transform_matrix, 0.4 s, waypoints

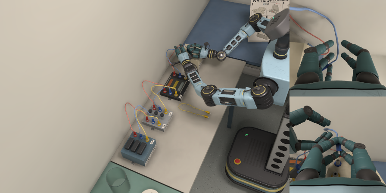R 627 -189 143, 99 12 9, 13 -99 -1, 0, tips 18 -3 130, 19 6 131, -19 8 131, -19 2 124. L 678 -141 179, 68 -73 5, 5 11 99, 17, tips 18 16 132, 19 -17 131, -19 -17 131, -19 17 131. Base. Camera 1 1263 1615, 38 -51 -77, -88 -45 -13
right matrix: -0.090 0.126 0.988 0.627 -0.017 -0.992 0.125 -0.189 0.996 -0.005 0.091 0.143; gripper: 0.000; thumb: 0.018 -0.003 0.130; index: 0.019 0.006 0.131; middle: -0.019 0.008 0.131; ring: -0.019 0.002 0.124
left matrix: 0.733 0.046 0.679 0.678 0.672 0.106 -0.733 -0.141 -0.106 0.993 0.047 0.179; gripper: 0.017; thumb: 0.018 0.016 0.132; index: 0.019 -0.017 0.131; middle: -0.019 -0.017 0.131; ring: -0.019 0.017 0.131
base: 0.000 0.000 0.000

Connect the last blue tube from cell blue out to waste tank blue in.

right matrix: -0.092 0.126 0.988 0.627 -0.017 -0.992 0.125 -0.189 0.996 -0.005 0.093 0.143; thumb: 0.018 0.033 0.099; index: 0.019 -0.042 0.077; middle: -0.019 -0.038 0.081; ring: -0.019 0.036 0.088
left matrix: 0.732 0.046 0.679 0.678 0.673 0.107 -0.732 -0.141 -0.106 0.993 0.047 0.179; gripper: 0.000; thumb: 0.018 0.006 0.132; index: 0.019 -0.009 0.131; middle: -0.019 -0.009 0.131; ring: -0.019 0.009 0.131
